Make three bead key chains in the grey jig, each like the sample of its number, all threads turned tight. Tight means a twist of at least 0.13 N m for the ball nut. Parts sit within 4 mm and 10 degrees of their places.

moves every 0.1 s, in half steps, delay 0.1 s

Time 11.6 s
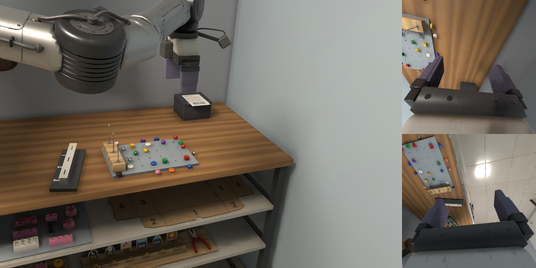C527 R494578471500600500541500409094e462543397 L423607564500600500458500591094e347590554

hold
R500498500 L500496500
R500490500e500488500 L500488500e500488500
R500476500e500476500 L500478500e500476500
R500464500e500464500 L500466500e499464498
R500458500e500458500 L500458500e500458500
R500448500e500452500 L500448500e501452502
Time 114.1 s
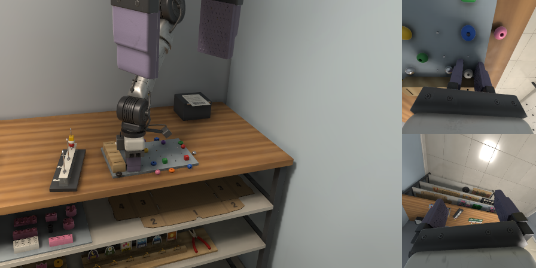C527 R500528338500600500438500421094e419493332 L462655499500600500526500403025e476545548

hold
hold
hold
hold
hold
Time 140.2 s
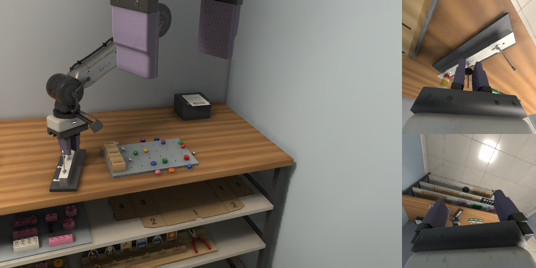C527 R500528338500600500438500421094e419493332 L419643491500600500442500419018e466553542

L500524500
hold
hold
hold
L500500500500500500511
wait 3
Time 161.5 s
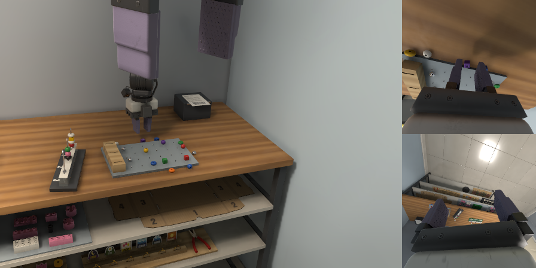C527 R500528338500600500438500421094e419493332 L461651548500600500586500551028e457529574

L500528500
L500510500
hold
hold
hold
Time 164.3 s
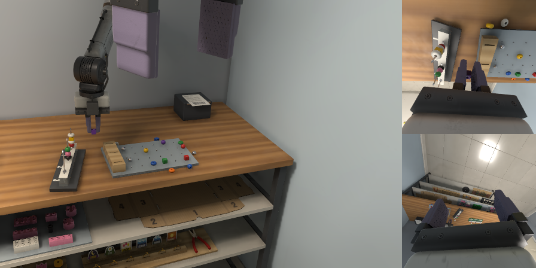C527 R500528338500600500438500421094e419493332 L427631508500600500597500525013e437536571

L447478438500512500500
L462490455500508500500
L478498474500506500500
L491500489
L498500498
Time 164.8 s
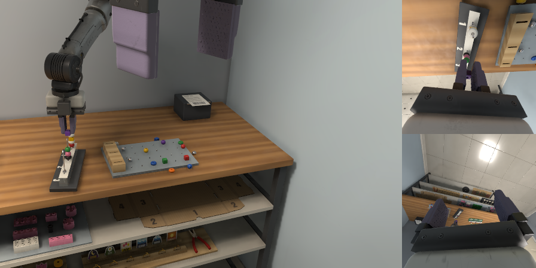C527 R500528338500600500438500421094e419493332 L417627496500600500599500517013e431540566

hold
hold
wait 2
L500504500
L500510500
L500512500
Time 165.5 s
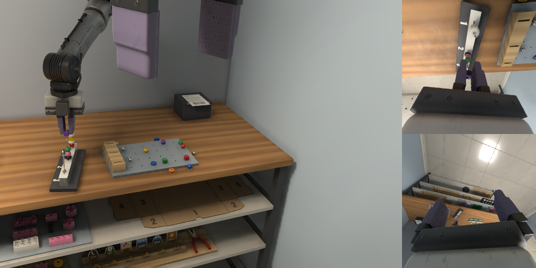C527 R500528338500600500438500421094e419493332 L416628496500600500599500517013e430541565

L500510500
L500508500
L500510500
L500512500
L500512500
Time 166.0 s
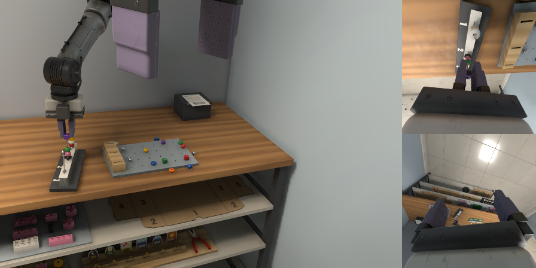C527 R500528338500600500438500421094e419493332 L417631496500600500599500517013e430542564

L500510500
L498510500
L498512500
L500512500
L502510500
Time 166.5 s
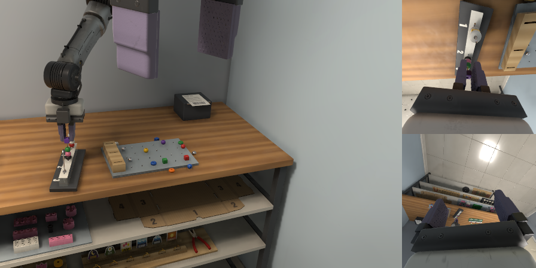C527 R500528338500600500438500421094e419493332 L416634496500600500599500517013e430543563

L500510500
L500512500
L500512500
hold
hold
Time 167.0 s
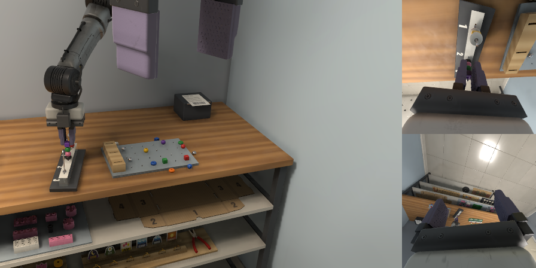C527 R500528338500600500438500421094e419493332 L416637496500600500599500517013e430544562

hold
L500500500500500500515
hold
hold
hold
hold
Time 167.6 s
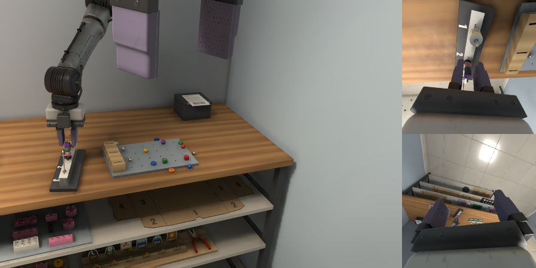C527 R500528338500600500438500421094e419493332 L416637496500600500599500517028e430544562

hold
L500484500
L502454500
L523442506506498502500
L559454511516494503500
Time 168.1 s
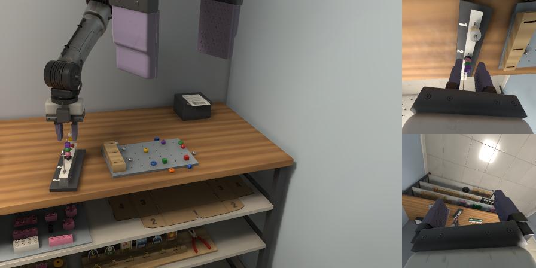C527 R500528338500600500438500421094e419493332 L418629496500600502599500517028e431541565

L589480515522492504500
L602502516527492506500
L604518520529492506500
L604522518529490508500
L604520518527490508500
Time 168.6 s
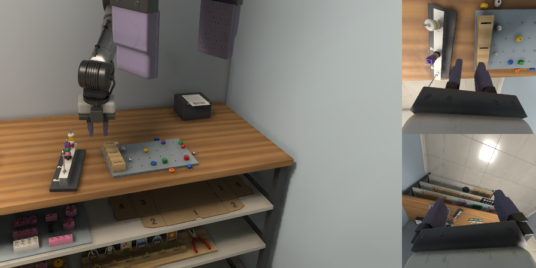C527 R500528338500600500438500421094e419493332 L443630501494597524597500525028e445545561

L604518520527492508500
L604518520529492508500
L604520518529490508500
L602520516527490508500
L602518518527492508500
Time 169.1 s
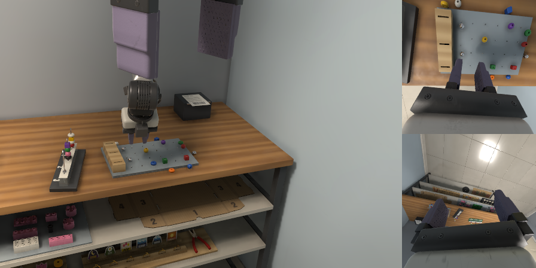C527 R500528338500600500438500421094e419493332 L469635506484587546595500533028e458550551

L602516518527492510500
L604518516527492510500
L597516514525492510500
L589516515523492508500
L575512514521494508500
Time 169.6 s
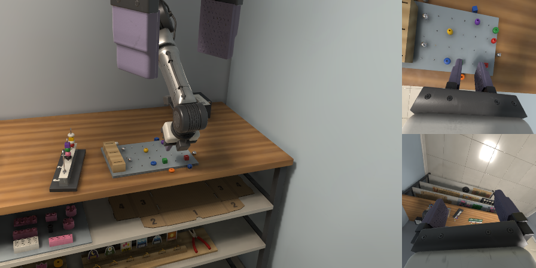C527 R500528338500600500438500421094e419493332 L495639510473573563592500540028e472554534

L557510510515496507500
L537506505508498503500
hold
L502500502502500500500
hold
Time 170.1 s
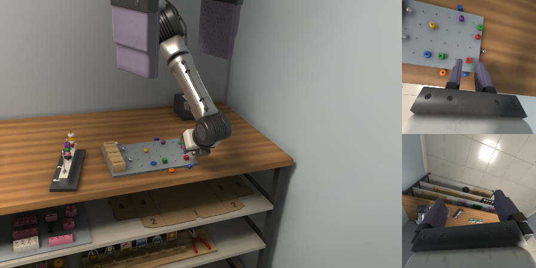C527 R500528338500600500438500421094e419493332 L503640511469567567591501542028e478555526

hold
L500518498506500502500
L500534498512500505500
L498546494515500507500
L500546496512500505500
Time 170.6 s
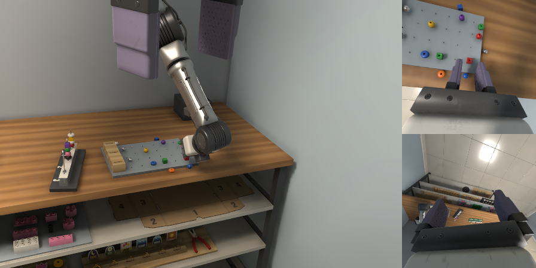C527 R500528338500600500438500421094e419493332 L503646511466561572591500542028e479557515

L500540500508500503500
L500530500
L500516502502502500500
hold
hold
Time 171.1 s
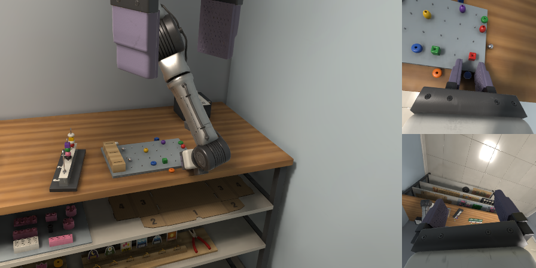C527 R500528338500600500438500421094e419493332 L503653511466557575591500542028e480558500

hold
L500500500500500500472
hold
hold
hold
hold
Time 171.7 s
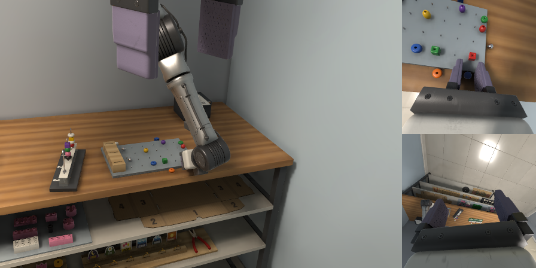C527 R500528338500600500438500421094e419493332 L503653511466557575591500541018e480558500

hold
hold
hold
hold
Le510496503
hold
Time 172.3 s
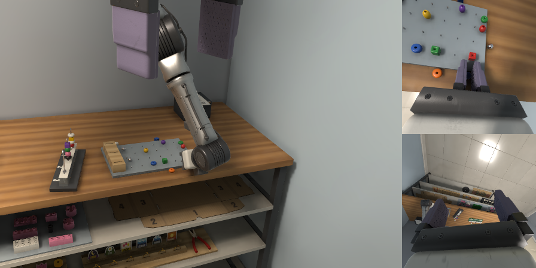C527 R500528338500600500438500421094e419493332 L503653511466557575591500541013e480558500

Le516492503
hold
Le516490499
hold
Le516490497
